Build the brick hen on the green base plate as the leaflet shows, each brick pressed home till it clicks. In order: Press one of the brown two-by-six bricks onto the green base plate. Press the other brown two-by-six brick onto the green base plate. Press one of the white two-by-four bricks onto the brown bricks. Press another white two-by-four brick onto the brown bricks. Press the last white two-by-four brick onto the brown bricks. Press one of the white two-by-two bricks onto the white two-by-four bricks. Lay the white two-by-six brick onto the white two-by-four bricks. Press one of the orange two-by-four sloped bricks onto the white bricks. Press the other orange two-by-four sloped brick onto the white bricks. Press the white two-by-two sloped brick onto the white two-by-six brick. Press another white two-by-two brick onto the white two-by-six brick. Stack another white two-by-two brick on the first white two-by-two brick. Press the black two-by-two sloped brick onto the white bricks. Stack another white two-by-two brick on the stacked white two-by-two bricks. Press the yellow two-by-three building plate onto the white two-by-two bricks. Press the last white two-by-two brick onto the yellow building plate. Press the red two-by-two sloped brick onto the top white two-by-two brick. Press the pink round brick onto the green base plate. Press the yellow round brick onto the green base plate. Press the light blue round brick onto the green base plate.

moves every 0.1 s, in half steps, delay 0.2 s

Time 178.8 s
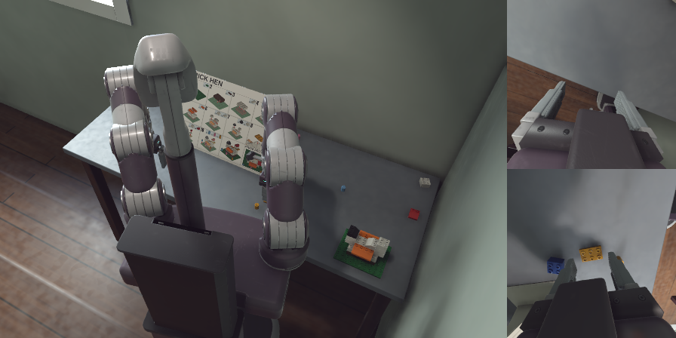C549 R518803487500600500455500411061e520681459 L410788512500600501597500477094e418672476

R501518496
R500510498
R500506498
hold
hold
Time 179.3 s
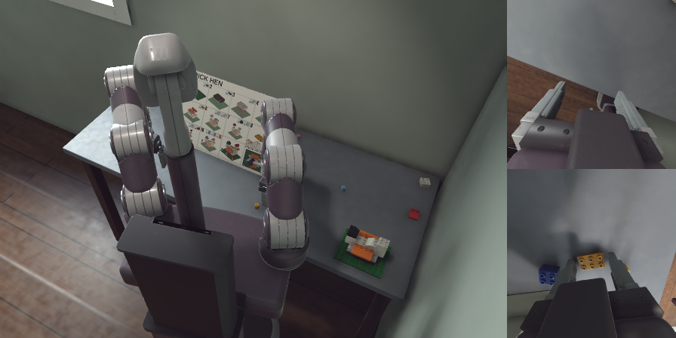C549 R518810488500600500455500410061e520687462 L410788512500600501597500477094e418672476

R502498498500500500460
R502498498500500500460
R500498498500500500460
R500498498500500500490
R500498498500500500490
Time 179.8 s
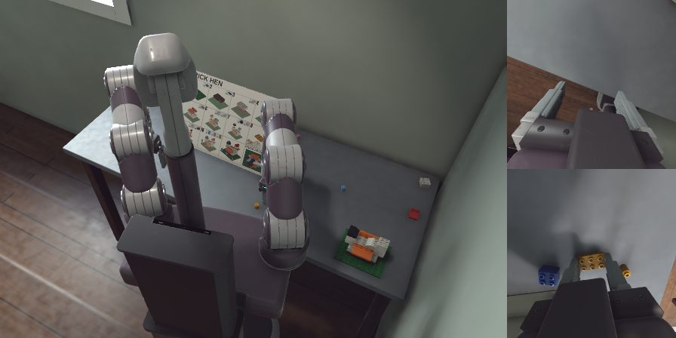C549 R518810488500600500455500410047e520687463 L410788512500600501597500477094e418672476

R500498498500500500490
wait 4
R507472495
R517448489502498500500
R536440475502486502500
R553444460500472500500
R565450452498464500500
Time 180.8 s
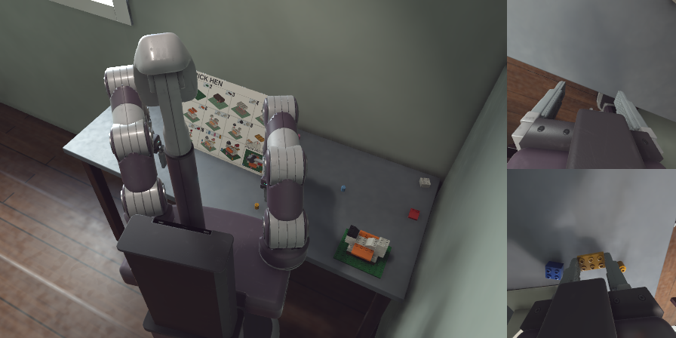C549 R520803486500600501457501410047e521683460 L410788512500600501597500477094e418672476

R570454449498462500500
R570458449498462500500
R572458448498462498500
R570458447498462498500
R570458447498462498500
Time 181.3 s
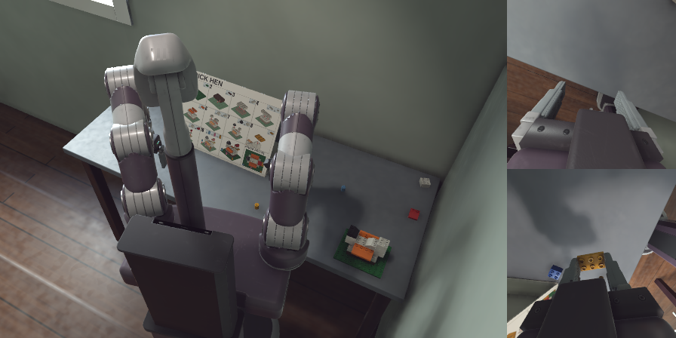C549 R537791475499600501488500401047e532670449 L410788512500600501597500477094e418672476

R570460449498462498500
R572462448498462498500
R575464446498462500500
R575470446498462500500
R575478444498462498500
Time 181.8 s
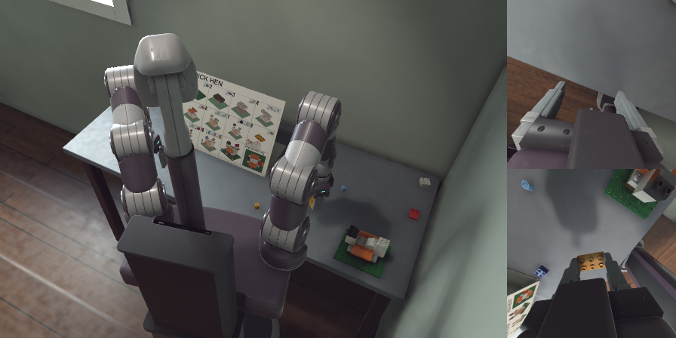C549 R553782463500600501519501402047e541661435 L410788512500600501597500477094e418672476

R575482444498462498500
R577488443496462497500
R579492443496462497500
R577498443498464498500
R577500443498462498500
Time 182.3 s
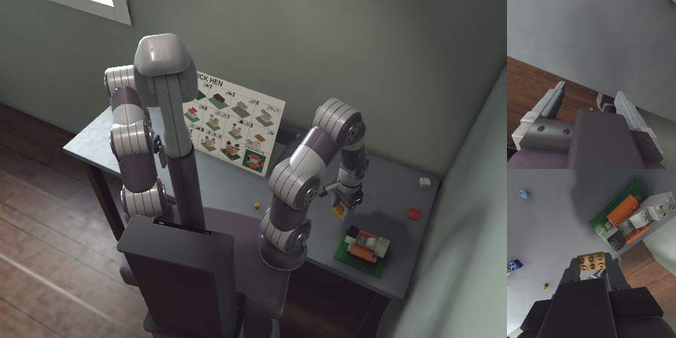C549 R574776448499600501553501415047e550658424 L410788512500600501597500477094e418672476

R579498443498462498500
R577498443498462498500
R577500443498462498500
R575502444498464498500
R561510453498472500500
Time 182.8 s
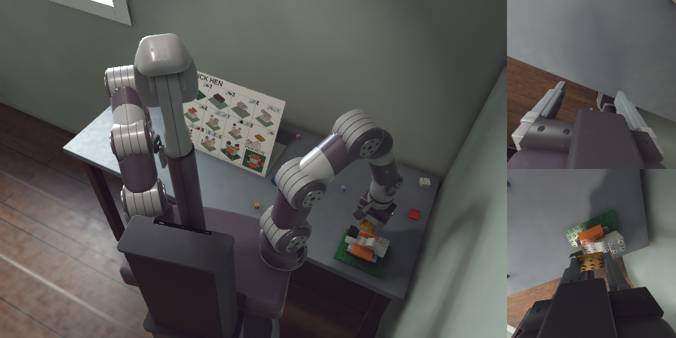C549 R594776434499600501578501438047e560660417 L410788512500600501597500477094e418672476

R544518464498482498500
R524516481498490498500
hold
hold
hold
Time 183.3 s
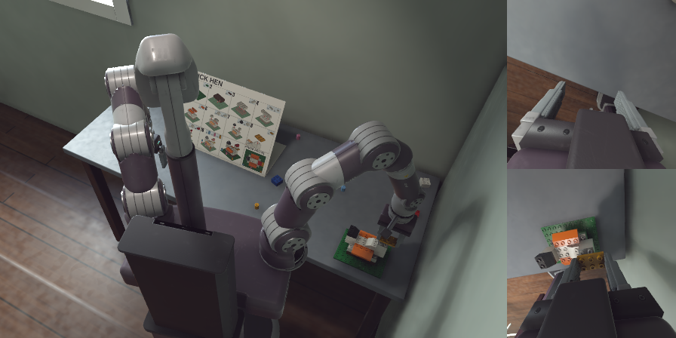C549 R607779426500600500589500453047e569664413 L410788512500600501597500477094e418672476

hold
hold
R500506500
R500514500
R500516500
R500514498
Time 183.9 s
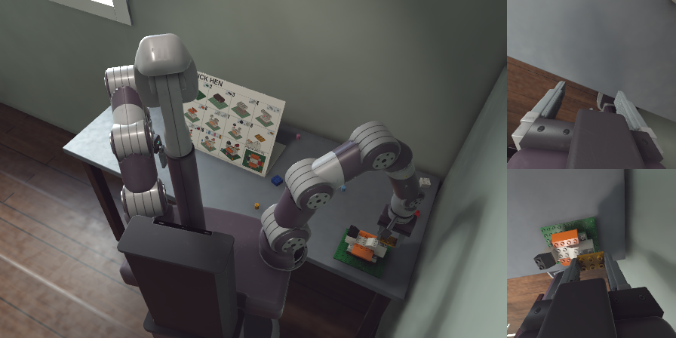C549 R607780426500600500589500453047e569665413 L410788512500600501597500477094e418672476

R500512498
R500508498
R498502500
R498500502
R496500501
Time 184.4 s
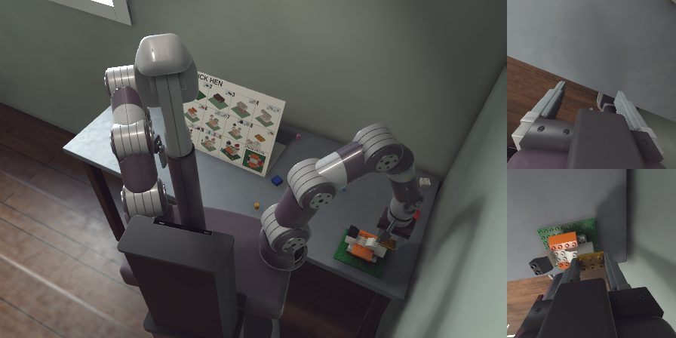C549 R607783426500600500589500453047e572667414 L410788512500600501597500477094e418672476

R494500499
R495500495
R499500494
hold
R505500497
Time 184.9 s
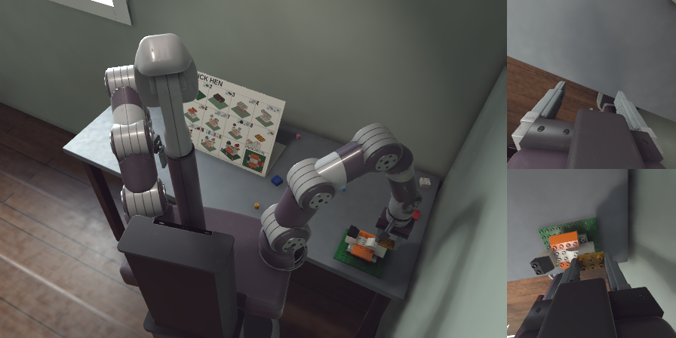C549 R606783426500600500589500453047e571667414 L410788512500600501597500477094e418672476

R502504498
R500510500
R498512502
R498514500
R498510500
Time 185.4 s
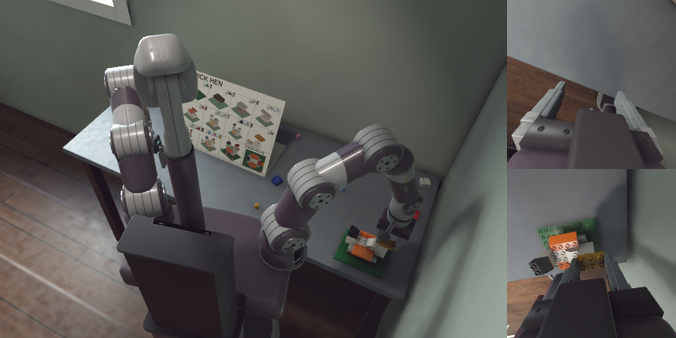C549 R607784426500600500589500453047e572667414 L410788512500600501597500477094e418672476

hold
R500506500
R500502500
hold
R500500498
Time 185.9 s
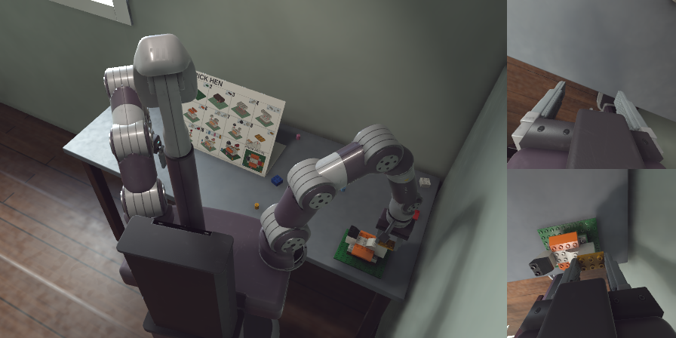C549 R607784426500600500589500453047e572668414 L410788512500600501597500477094e418672476

hold
hold
R498500500500500500512
hold
hold
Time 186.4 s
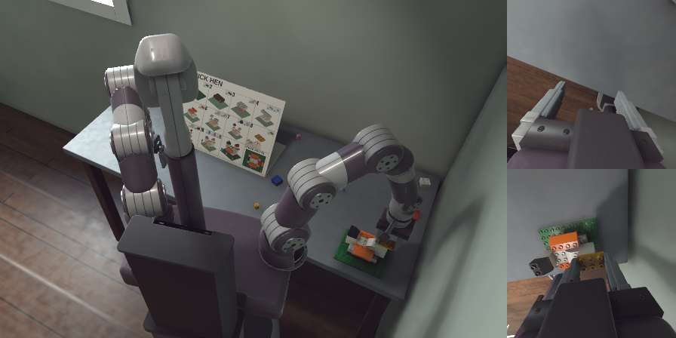C549 R607784426500600500589500454047e572668414 L410788512500600501597500477094e418672476

R500498498
hold
hold
R498498498
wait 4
R496498497
hold
hold
hold
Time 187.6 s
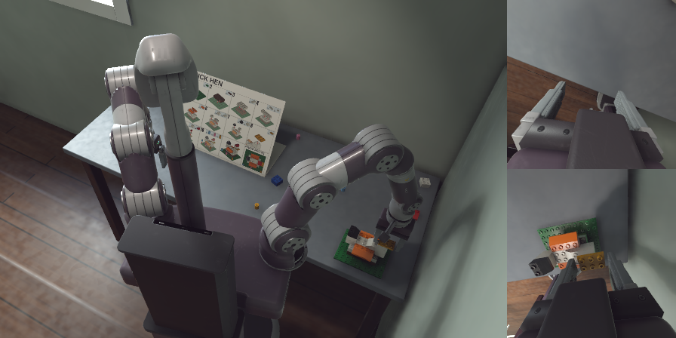C549 R607784426500600500589500454059e572668414 L410788512500600501597500477094e418672476

R498476500
R498452500
R498440498
R498446498
R500464498
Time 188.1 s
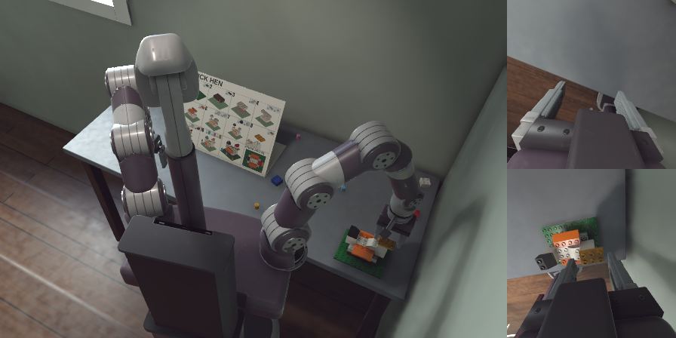C549 R606778426500600500589500454059e569665413 L410788512500600501597500477094e418672476

hold
hold
hold
B501500500
B508500500
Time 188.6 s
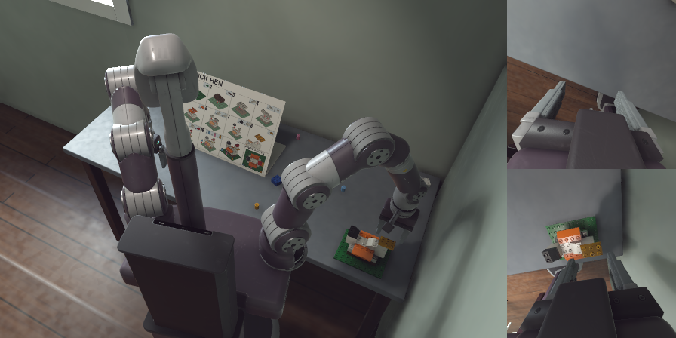C549 R606772426500600500589500454059e565661412 L410788512500600501597500477094e418672476

B520499500
B535498501
B548497501
B557496501
B562496501
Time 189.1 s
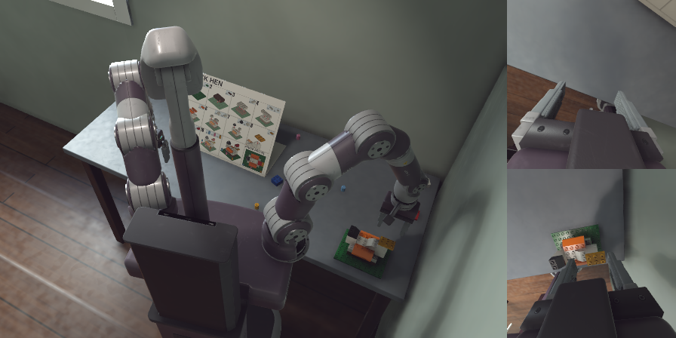C549 R609772435500600501589500454059e567661419 L412788521500600501597500477094e420672483

B561496501
B557497500
B548497500
B536498501
B522499501
